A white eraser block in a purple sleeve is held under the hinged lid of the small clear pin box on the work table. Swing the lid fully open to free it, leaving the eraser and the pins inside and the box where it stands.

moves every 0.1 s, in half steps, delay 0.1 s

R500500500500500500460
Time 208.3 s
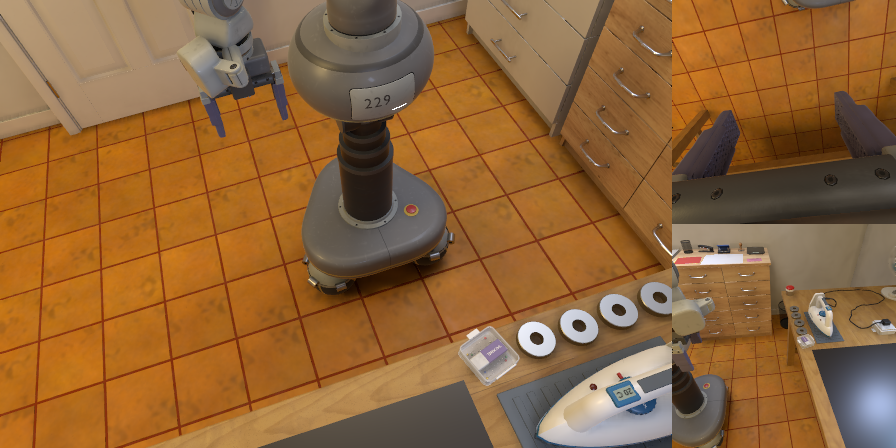C556 R454639398500600500595500530094e487523452

R514506489496506501460
R535516473490516500460
R565532450482528499500
R592544429473540498500
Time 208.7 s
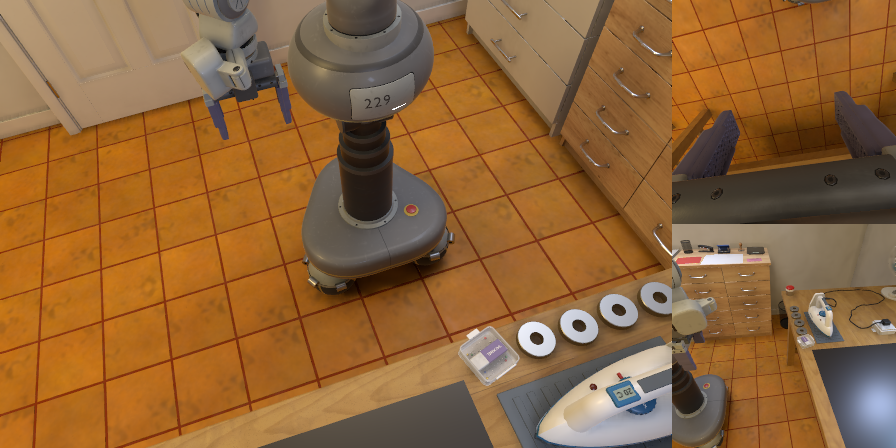C556 R458641395500600496597501524073e488524451

R609554416466548496460
R619556408462552494478
R622558406463552491500
R623560405460552488500
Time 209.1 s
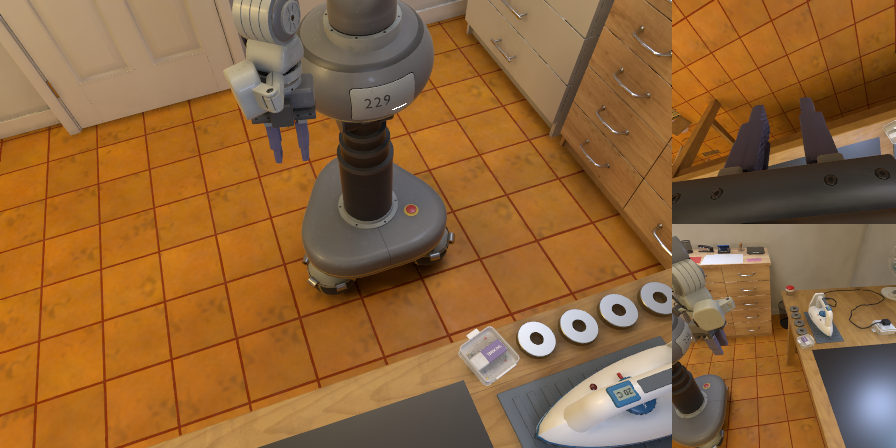C556 R473648384499598482600501502032e491525447

R623560405461552485500
R621560404461552482500
R619562403462552477500
R621562401461548469500
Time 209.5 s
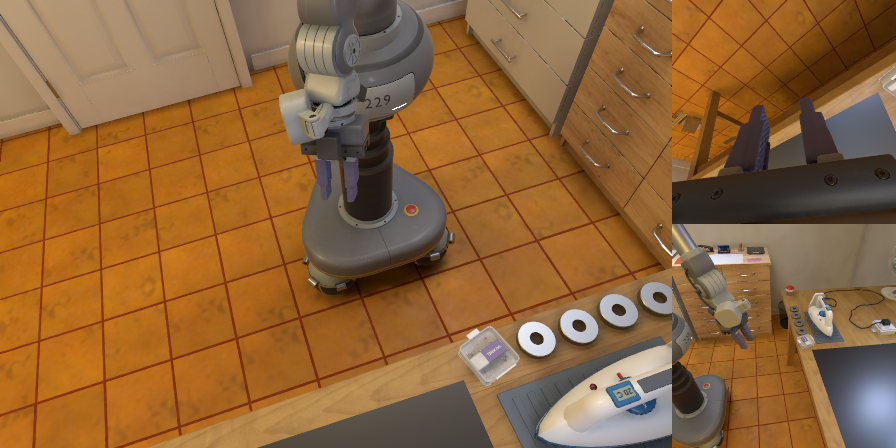C556 R491657370499593463597492476032e496530437

R621566401464546457500
R624566402469540443500
R625566401475536428500
R624564399481532416500
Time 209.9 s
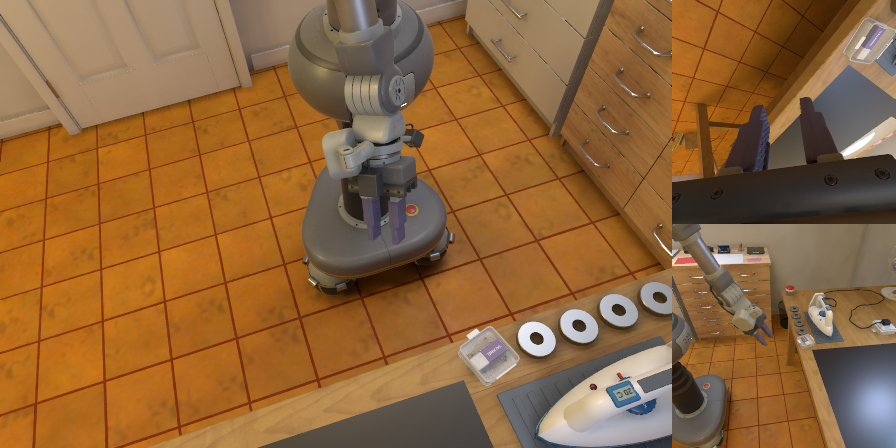C556 R509668355507585447584467458032e490541423

R617562399488530413500
R605560404492526415500
R587554413497524427500
R569550426498520441500
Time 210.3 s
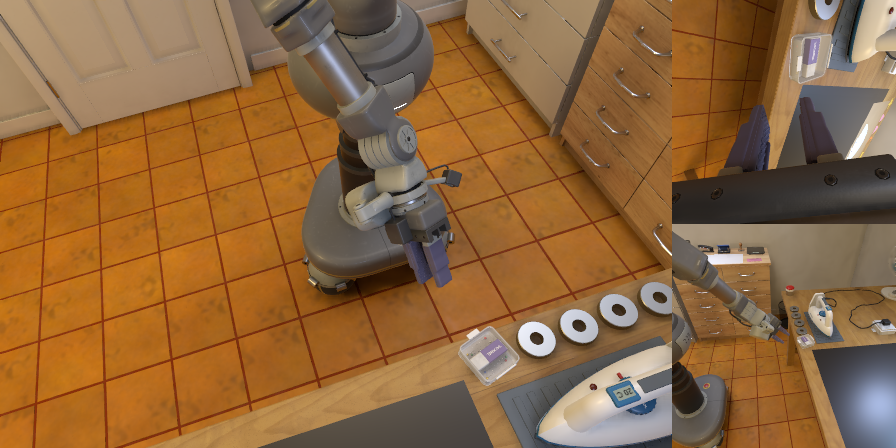C556 R527678341532574440556434449032e468566410

R544538446497514460500
R526524468
hold
hold
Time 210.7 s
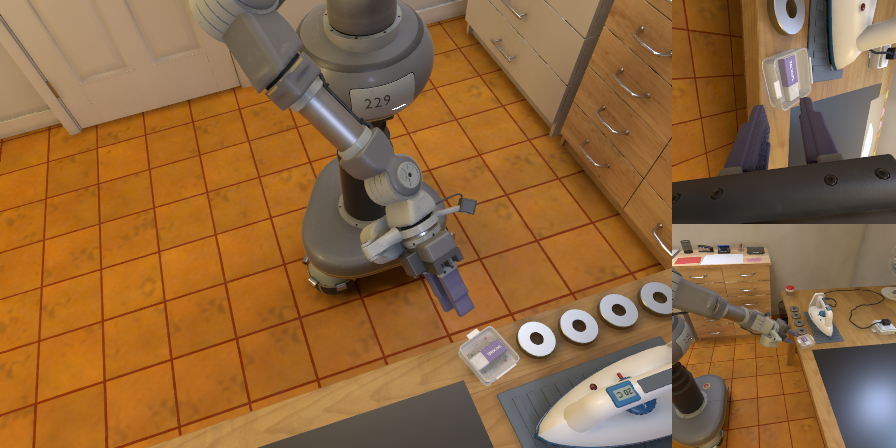C556 R535684333542565437537424446032e459589406

hold
hold
R511510491
R522520486500502500500
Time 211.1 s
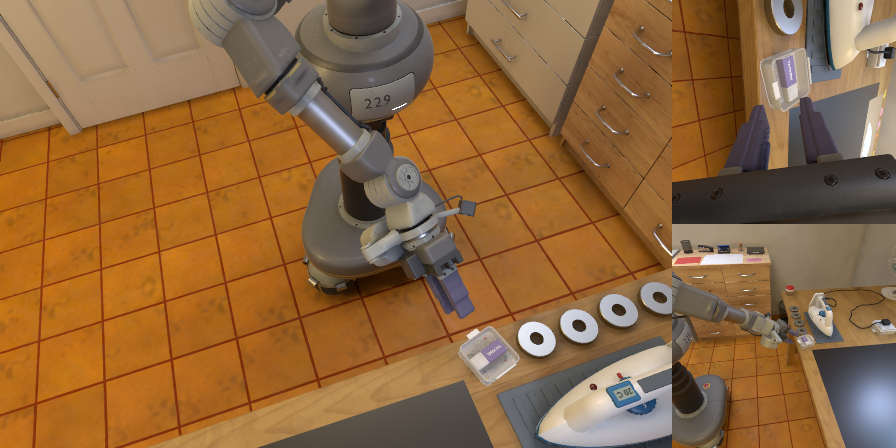C556 R535684332543564436536423447032e458591406

R532530476
R532534470
R528534468
R524532469
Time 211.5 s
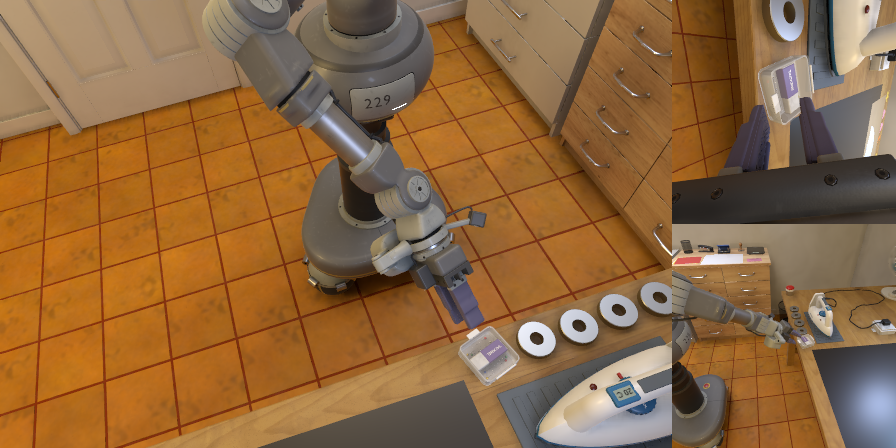C556 R540689328542564436535424446032e463596402

R519528475
R513520480
R509512488
hold
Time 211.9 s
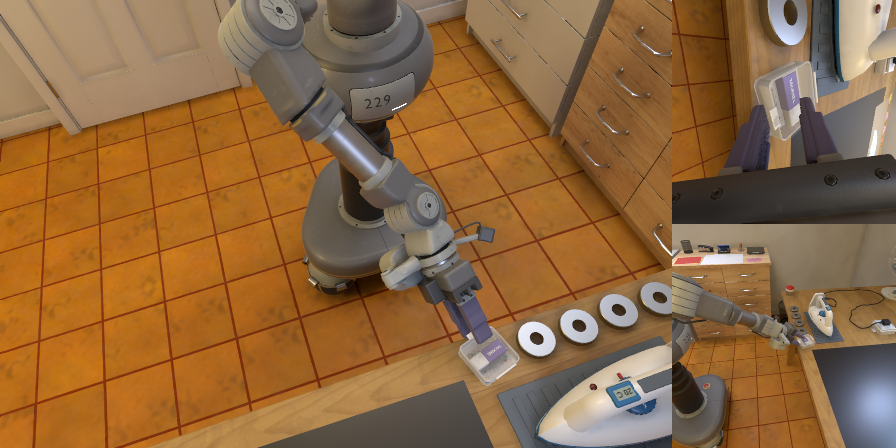C556 R542693325542565436536424446032e466599401

R500502497
hold
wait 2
R500492500
R499484498
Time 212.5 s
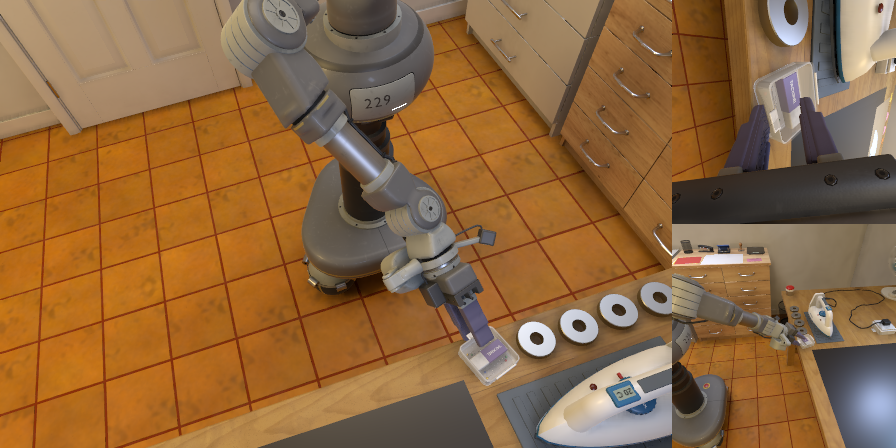C556 R542694324542564436536424446032e467600400

R499476498
R500468497
R504458495
R507446489
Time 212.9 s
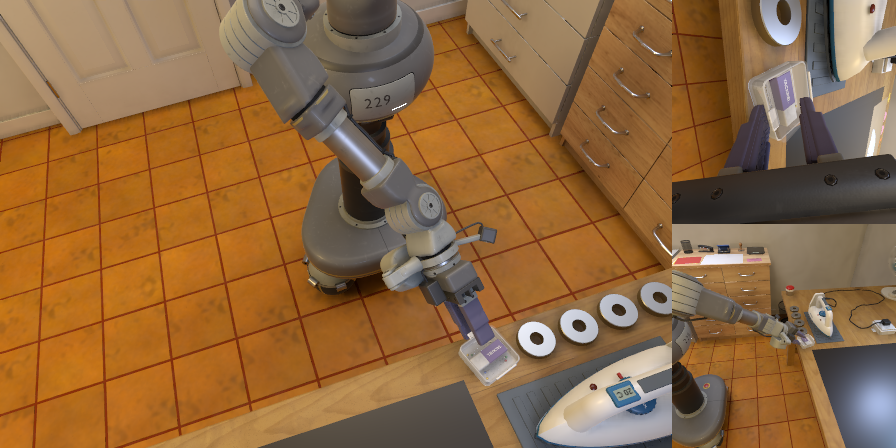C556 R542691324542564436536424446032e467597400

R513438480
R519434473
R525438463
R528444458
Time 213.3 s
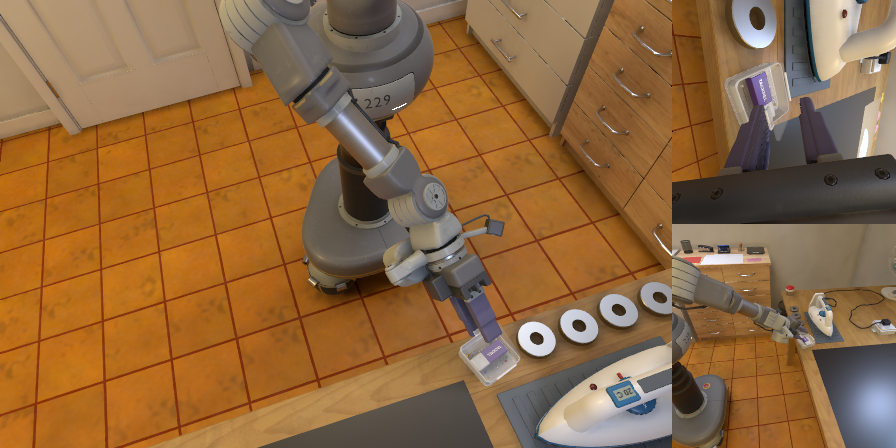C556 R544681321542564436535424446032e472587401

R532454453
R535464447
R536476445
R537484443
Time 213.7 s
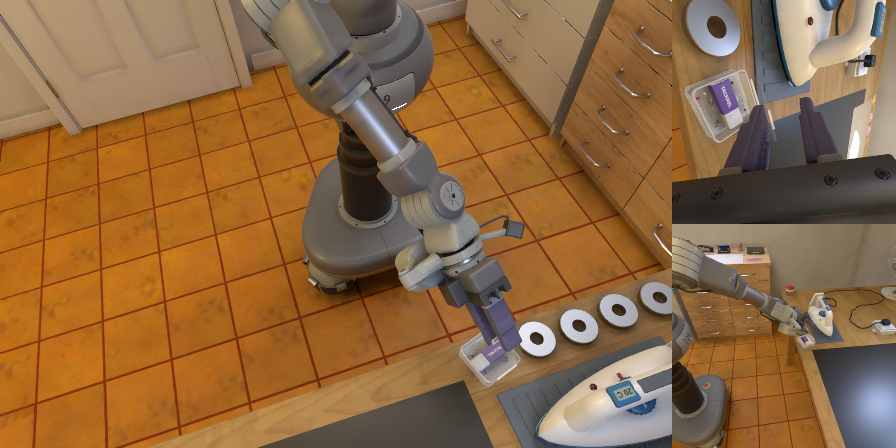C556 R549675314542565436536424446032e481583399

R534492449
R530498457
R524502466
R518504474
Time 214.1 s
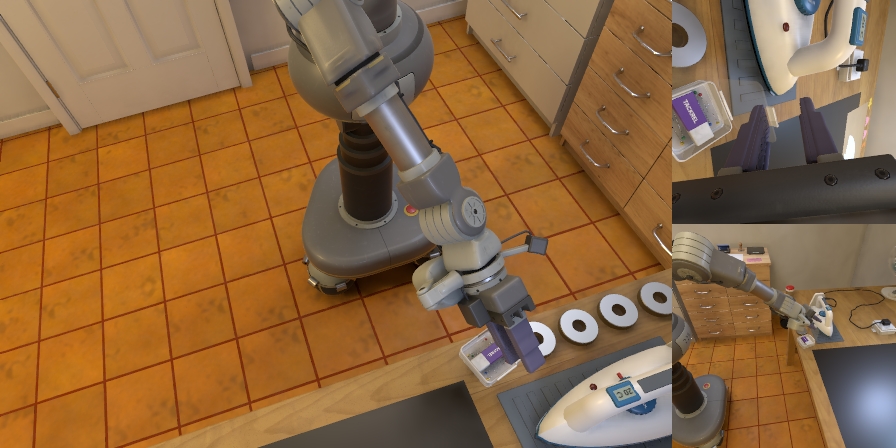C556 R553674307542565436536424446032e489583397

hold
R507502492
hold
hold
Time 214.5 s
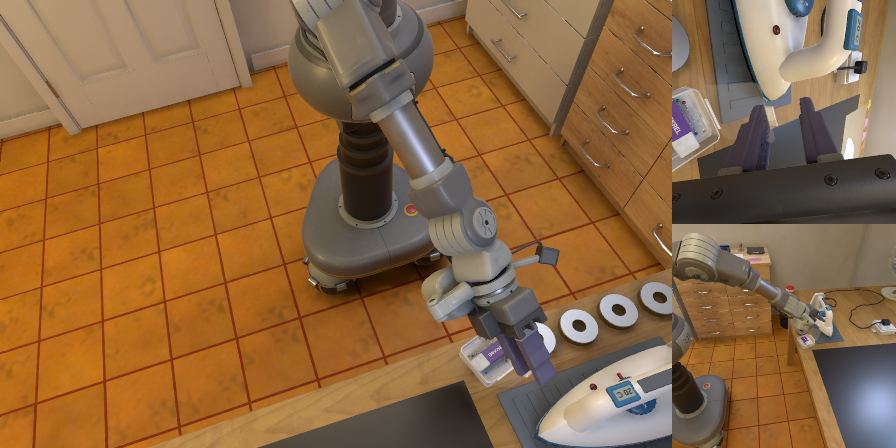C556 R556674303542564436536424446032e493585396

hold
R490488513
R481472527500500500540
R467450548500500500540
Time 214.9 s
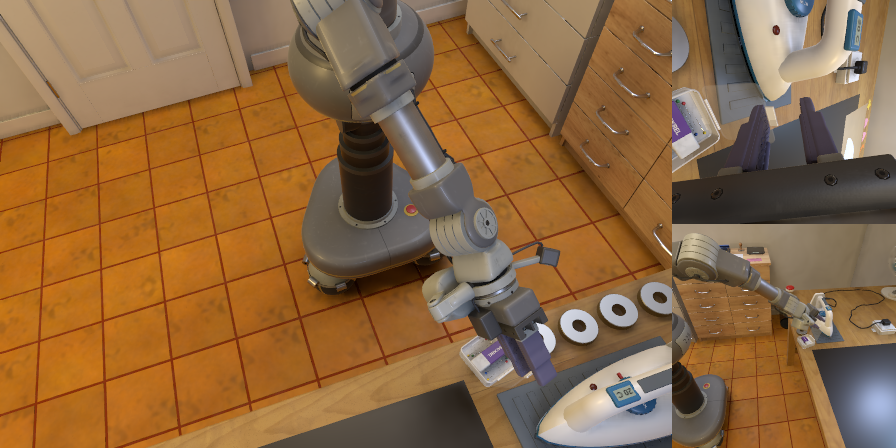C556 R555674304542565436536424446032e492584397

R457432566499500498540
R452426575500500500540
R453426574500500500540
R467444556500498500526
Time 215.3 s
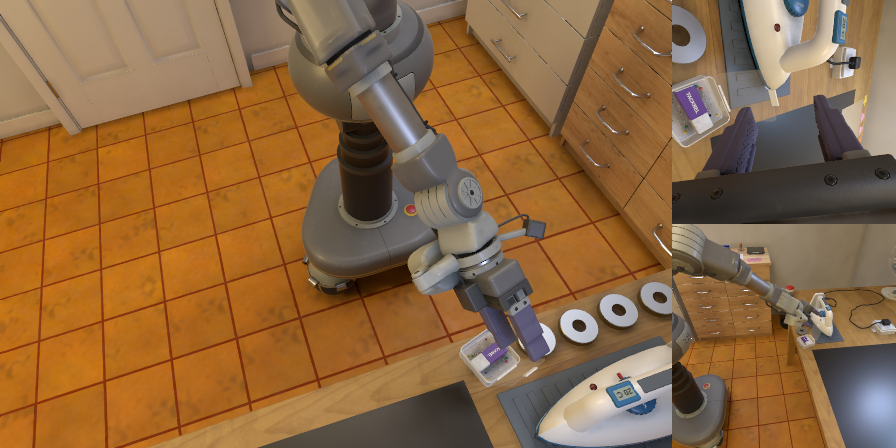C556 R550666311542564436535423446068e484576401

hold
R491488515
hold
hold
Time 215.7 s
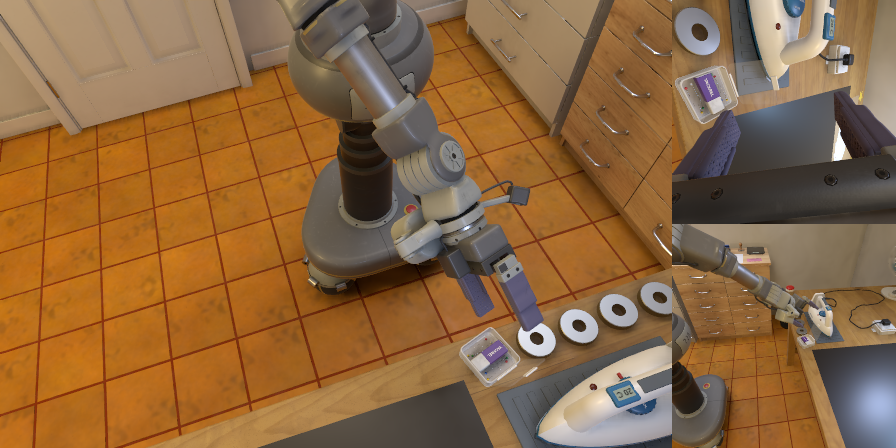C556 R546659318542564436535423447094e478568406

hold
hold
hold
hold
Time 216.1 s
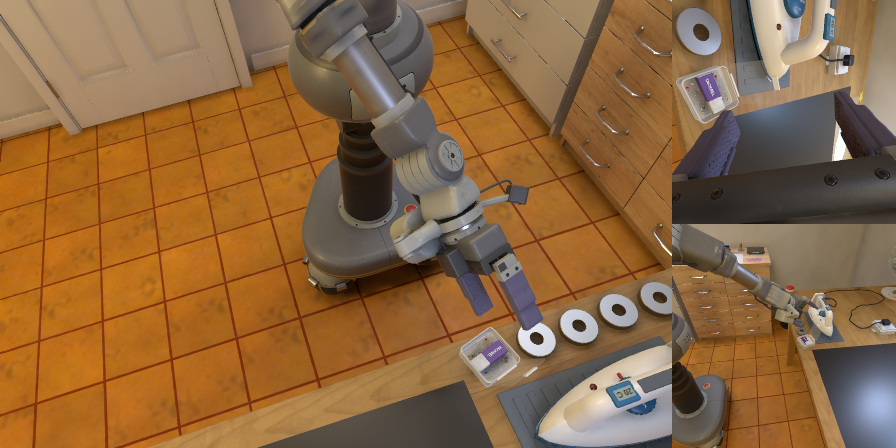C556 R546659318542564436536423447094e477568406

hold
hold
hold
hold
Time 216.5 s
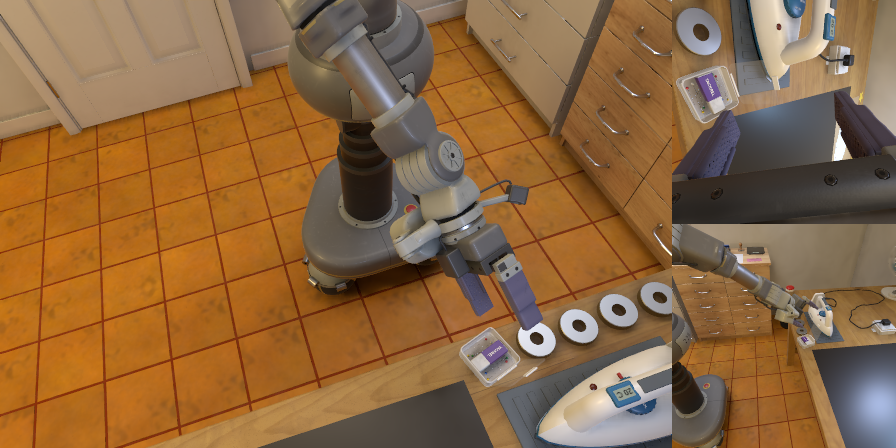C556 R546659318542564436536423447094e477568406

done
